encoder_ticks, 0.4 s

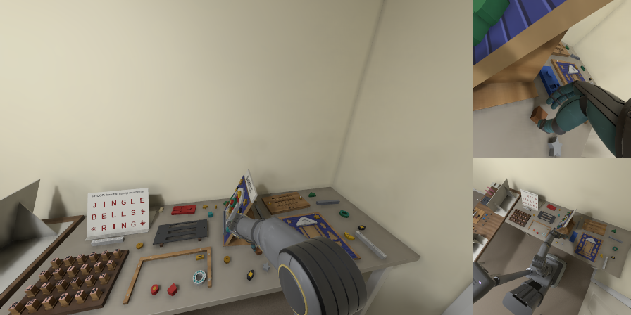R joints -3 12 8 116 -50 52 105, 466 -24 43, 0 0 -100, 46 -89 0, 31, tips 13 18 105, 20 61 105, 5 61 105. Torso joints 406. Base. Camera 31 143 635, 91 -15 -39, -17 -99 0
2008,2186,2135,3369,1484,2642,3243,31,13,18,105,20,61,105,5,61,105,406,0,0,2048

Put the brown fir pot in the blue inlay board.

2002,2214,2129,3380,1457,2617,3283,21,13,24,105,20,57,105,5,56,105,406,0,0,2048
